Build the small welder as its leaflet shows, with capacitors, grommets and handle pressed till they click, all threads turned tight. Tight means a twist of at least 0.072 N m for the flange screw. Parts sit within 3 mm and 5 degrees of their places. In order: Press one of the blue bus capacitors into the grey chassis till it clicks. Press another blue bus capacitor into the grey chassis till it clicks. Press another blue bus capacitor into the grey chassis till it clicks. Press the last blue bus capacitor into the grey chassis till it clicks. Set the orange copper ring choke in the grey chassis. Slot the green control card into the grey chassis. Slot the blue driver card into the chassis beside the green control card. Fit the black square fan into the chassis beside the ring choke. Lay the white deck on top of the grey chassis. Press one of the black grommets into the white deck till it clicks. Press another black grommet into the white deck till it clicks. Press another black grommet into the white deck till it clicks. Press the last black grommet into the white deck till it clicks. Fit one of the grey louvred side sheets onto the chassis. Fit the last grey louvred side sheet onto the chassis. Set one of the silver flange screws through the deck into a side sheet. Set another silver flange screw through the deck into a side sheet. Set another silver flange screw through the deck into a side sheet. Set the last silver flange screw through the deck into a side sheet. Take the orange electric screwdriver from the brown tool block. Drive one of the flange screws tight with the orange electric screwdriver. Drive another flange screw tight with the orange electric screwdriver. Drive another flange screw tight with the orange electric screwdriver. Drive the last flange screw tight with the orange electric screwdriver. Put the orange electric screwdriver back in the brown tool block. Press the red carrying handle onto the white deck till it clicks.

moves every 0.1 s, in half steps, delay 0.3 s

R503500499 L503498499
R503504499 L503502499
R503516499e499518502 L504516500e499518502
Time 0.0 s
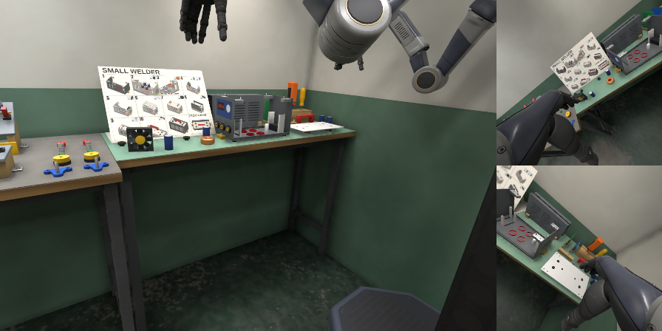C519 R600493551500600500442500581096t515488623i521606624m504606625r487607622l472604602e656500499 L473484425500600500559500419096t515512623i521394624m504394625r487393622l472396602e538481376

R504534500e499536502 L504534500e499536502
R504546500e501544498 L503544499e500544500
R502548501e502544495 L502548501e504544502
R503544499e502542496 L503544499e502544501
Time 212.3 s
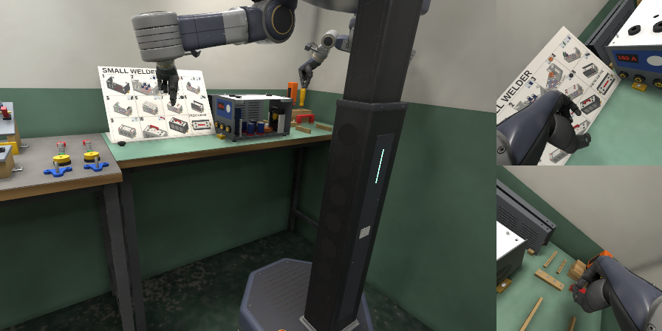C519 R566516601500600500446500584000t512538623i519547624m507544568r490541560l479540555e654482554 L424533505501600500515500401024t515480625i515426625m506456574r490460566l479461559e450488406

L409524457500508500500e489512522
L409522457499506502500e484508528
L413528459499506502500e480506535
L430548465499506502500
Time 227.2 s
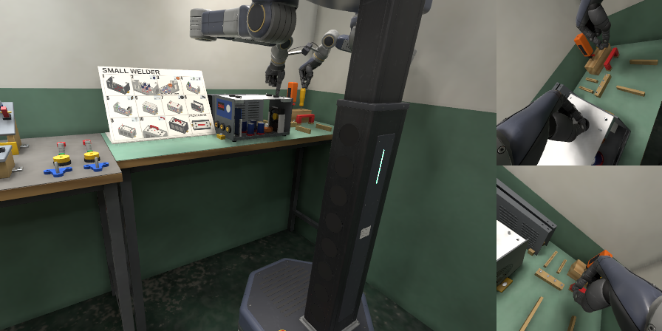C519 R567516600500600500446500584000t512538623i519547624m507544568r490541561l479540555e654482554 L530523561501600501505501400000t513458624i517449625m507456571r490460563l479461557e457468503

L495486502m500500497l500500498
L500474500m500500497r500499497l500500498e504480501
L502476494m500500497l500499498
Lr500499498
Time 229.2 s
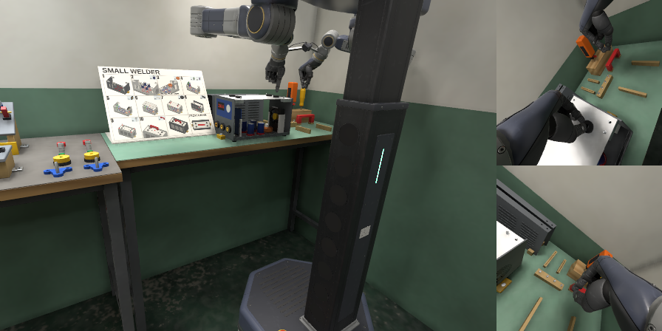C519 R567516601500600500446500584000t512538623i519547624m507544568r490541561l479540555e654482554 L529519562500600500505500400008t514468626i516434629m507456569r490459561l478460555e458465503

Li500488496m500500502r500500502l500500502
Lm500500501r500499502
hold
Lt501500500i500497499l500500501
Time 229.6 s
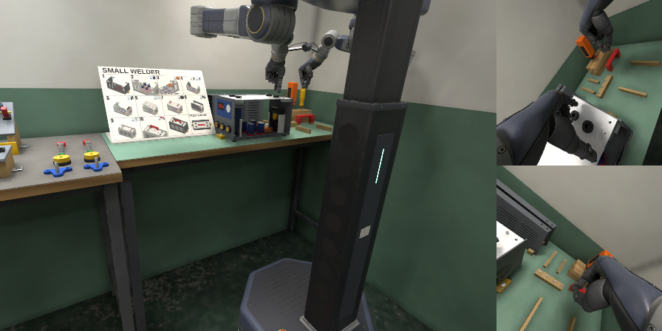C519 R567516601500600500446500584000t512538623i519547624m507544568r490541561l479540555e654482554 L529519562500600500505500400069t515511623i516397625m506456574r490461564l478460557e458465503

Rt502498500i500508502
Rt501484503i499523505m500500502
Rt499469504i498546503m500500504r500500502l500499501 Ll501501501
Rt501454500i498552498m500500505r500498503l500500502
Rt502464497i498535496m499500504r500498504l500500502
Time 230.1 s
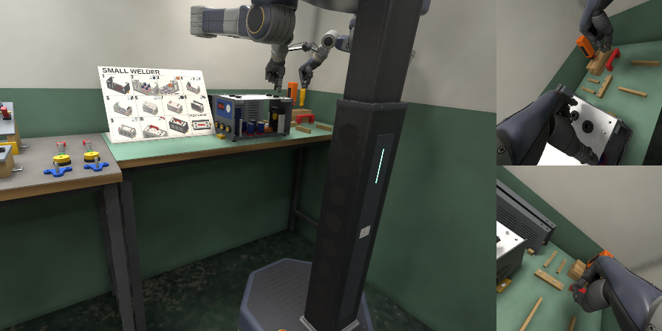C519 R567516601500600500446500584000t513535623i519553626m507544568r490541561l479540555e654482554 L529519562500600500505500400070t515512623i515396624m506456574r490460566l478460559e458465503

Rt502477495i498521494l500500502
Rt501490497i499509497m500500501r500500502
Rl500500502
Rt501499500r500501501l500500501
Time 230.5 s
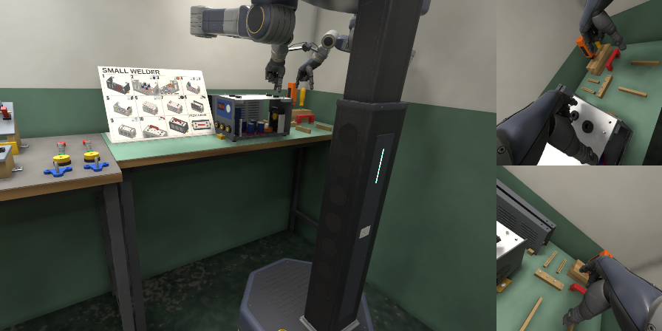C519 R567516601500600500446500584067t514490624i517601625m506544574r490539565l479540557e654482554 L529519562500600500505500400070t515512623i515396624m506456574r490460566l479461560e458465503

hold
Ri499501500l500499501
hold
Rt500501501
hold
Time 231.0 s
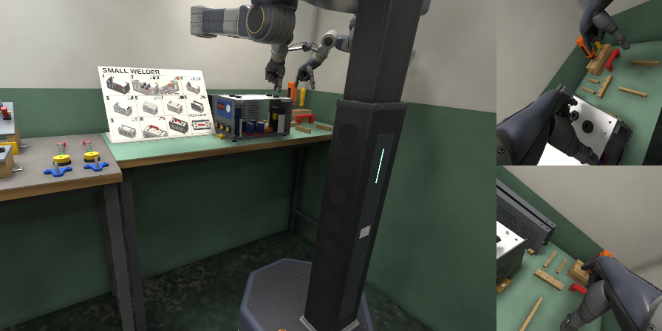C519 R567516601500600500446500584073t515487623i516606624m506544574r490540566l479540559e654482554 L529519562500600500505500400070t515512623i515396624m506456574r490460566l479461560e458465503

Rt500504501i500497501 Lt500498500i500501500
R493492497502500501500t500514502i500485502 L494490498502498501500t500486501i500509501
R483480500504500501500t500515501i500483498 L483476500502496501500t500484500i500512501
R455486504509500506500i500486496 L455476504506490502500t500485495i500508499
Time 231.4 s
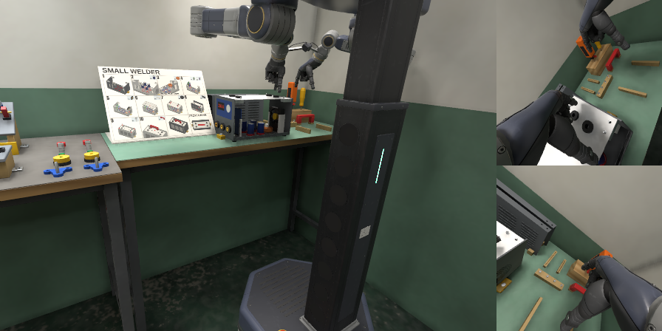C519 R567516601500600500446500584072t515488623i515605624m506544574r490540566l478539560e654482554 L529519562500600500505500400070t515511623i515397625m506456574r490460566l479461560e458465503

R423506508513500510500i500488486 L421488509512484503500t500488488i500504498e464496460
R404520509515500510500i501488485 L400498512516480504500t500488484i499507489e454498447
R399522509518500509500t500500497i501490488 L395502514516478504500t500489487i500512482e457504446
R403524511518500509500t501505494i501492495 L398502513515478506500t500494493i501511484e465508452
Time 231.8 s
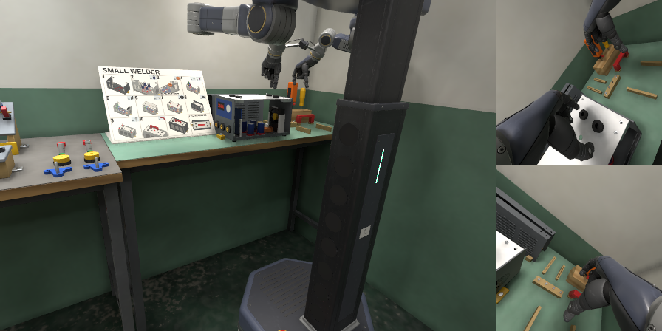C519 R554516603495600507446491584044t515504625i515582616m506544574r490540566l478539560e648483560 L517516564498600507515507401042t516490616i515410625m506456574r490460566l479461560e453464498

R406524510517500511500t501511486i500498499 L402500514517478507500i502509491e469508453
R406522510519500512500t500511484i500497500 L402500514517478507500t501495499i501503498e470508451
R404522509519500512500t500509488 L400500514515478506500i501505500e475514455
R413524508515500510500t500506496i500499500 L400500514516478504500t500497499i500502499m500500499r500500499e478512457
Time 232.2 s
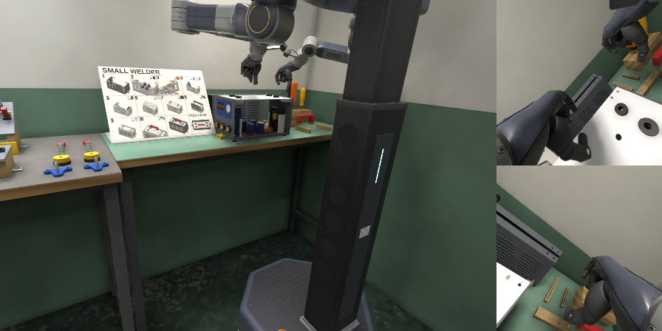C519 R535521606488598518447478582034t516510619i516573608m506544574r490540566l478539560e633489570 L496516568492598516529518406027t516482607i516424608m506456574r490460566l479461560e444465487

R428528508513500510500t500500501i501496499l501500499 L400502514516478504500t500499500i500503500m501500500r499500500e481510460
R455526504510500506500t501503499i500499500l501500500 L402506514515480506500t500501500i500502499m500500499r500500499
R485520500t500501498i500498499 L409516513515480506500t500498500i501505499m500500498r500500498l500500498
R501514498t500505497i500496499m500500498r500500498l500500498 L436536509511486504500t501500500i500501500m499500500r501500500l501500500
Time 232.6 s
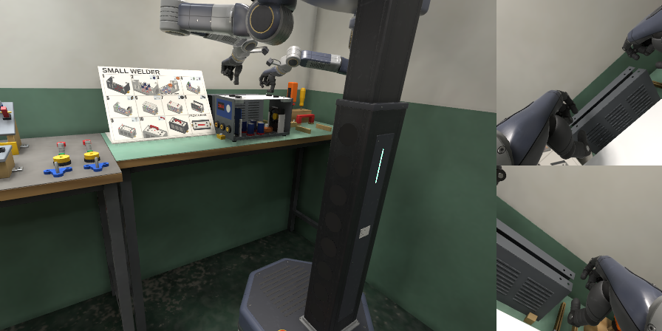C519 R514527609480593530449464578024t516518609i517571607m506544574r490540566l479539559e618496574 L471516572485595527544531416021t516478606i517428607m506456574r490460566l479461560e440467477

R503504499t500500499i500500499m499500500r499500500l499500500 L473556502506494502500t500499500i500499500m500500501r500500501l500500501e501536498
Rt500503499i500498499m500500499r500500499l500500499 L496556499t500501500i499497501l500500501
Rt501501500i500503501m500500501r500500501l500500501 L503536499
Rm500500501r500500501 L503516499
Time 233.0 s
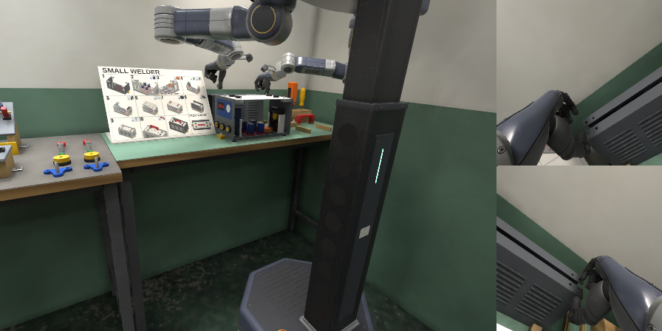C519 R513530610480593531449463578020t516521606i517569607m506544573r490540565l479539559e616499574 L459526574480593531550537422019t517477606i517430607m506456574r490460566l479461559e438475473

hold
hold
hold
hold
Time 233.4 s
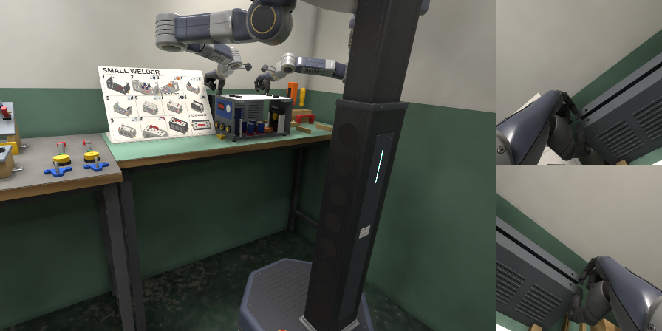C519 R513530610480593531449463578020t517523606i517571608m506544574r490540566l479539559e616499574 L459529575480593531550537422021t517478606i517428608m506456574r490460566l479461560e438478473

L501500498
hold
R501502498 L500504496
R501510496 L500508496
R501514496 L500512496
R503512499499500502500 L500514496499498502500
R501510498 L501512498
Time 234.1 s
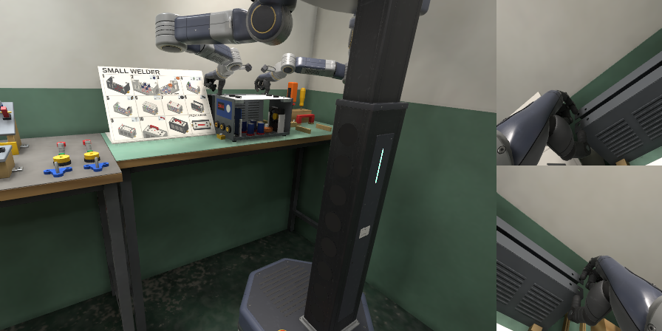C519 R513531609480593531449463578020t517523606i517571608m506544574r490540566l479539559e616499573 L459531574480593531550537422021t517478606i517428608m506456574r490460566l479461560e438479473

R501508498 L501508498
R501508498 L501506498
R501506498 L501506498
R501502496499500497500 L501504496499500497500
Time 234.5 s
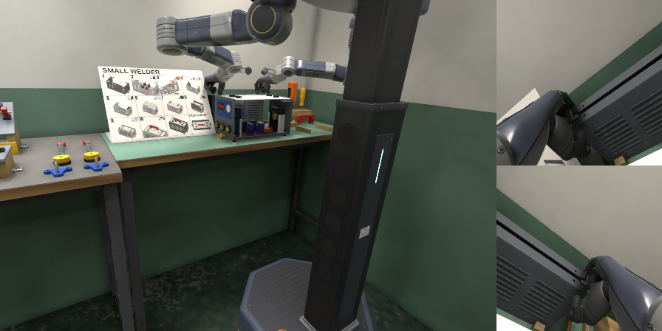C519 R513533609479593531450463578020t517523606i517571608m506544574r490540566l479539559e616501572 L459533574479593531551537422021t517478606i517428608m506456574r490460566l479461560e439481473

R503500497495500496500 L501500496495500496500
R503496497490500494500 L502496494490500494500e500480506
R504494495487500490500 L504494495487500490500i500501500
R503494493483500489500t500502500i500498499e484466517 L504492495483500489500t500498500i500502499
